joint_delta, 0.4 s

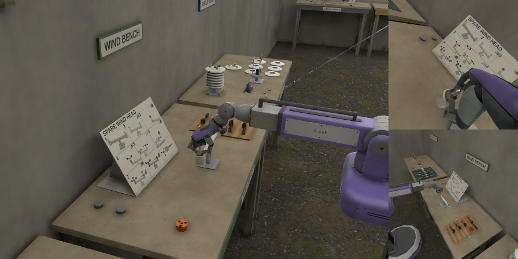R joints 3 88 90 14 -54 -23, 721 14 125, -1 0 -100, 96 26 -1, 2, tips 18 31 104, 19 64 104, 7 32 70, -8 29 64, -17 31 57. Torso joints 693. Base. Camera 226 1351 938, 33 -84 -44, -93 -38 2

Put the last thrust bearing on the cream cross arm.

R500495500500505499498t500503499i500497499m500500500r500500499l501500501 B500500500
